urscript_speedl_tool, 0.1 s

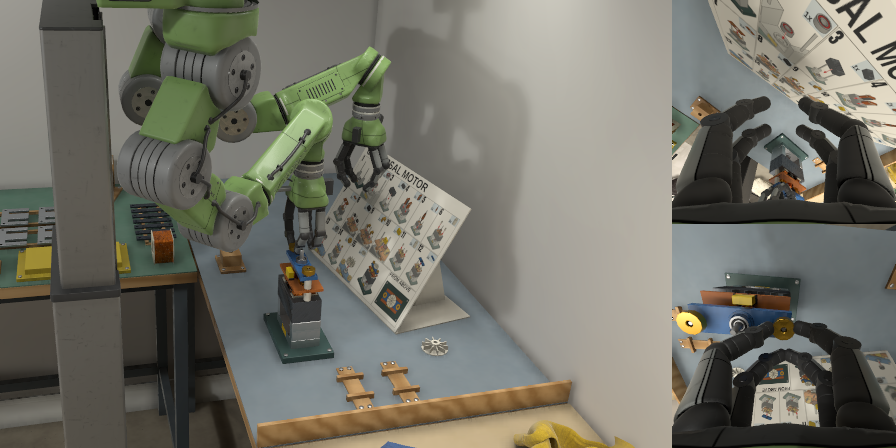R -17 716 1462, -1 100 0, -39 0 92, 18, tips 19 -17 145, 18 17 146, -18 6 145, -18 -3 145. L 98 663 1687, 0 100 0, 90 0 -45, 30, tips 19 23 147, 18 -23 147, -18 -23 147, -18 23 147. Base. Camera 1703, 3 42 91, 100 -7 0

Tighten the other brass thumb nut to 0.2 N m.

speedl(in_tool([0.007, -0.017, 0.000, -0.02, 0.00, 0.65]), a=5) # right
rq_move(249) # right
set_thumb([0.000, 0.000, 0.000]) # right
set_index([0.000, 0.000, 0.000]) # right
set_middle([0.000, 0.000, 0.000]) # right
set_ring([0.000, 0.000, 0.000]) # right
speedl(in_tool([0.000, 0.000, 0.000, 0.00, 0.00, 0.00]), a=5) # left
rq_move(195) # left
set_thumb([0.000, 0.000, 0.000]) # left
set_index([0.000, 0.000, 0.000]) # left
set_middle([0.000, 0.000, 0.000]) # left
set_ring([0.000, 0.000, 0.000]) # left
set_base([0.000, 0.000, 0.00])
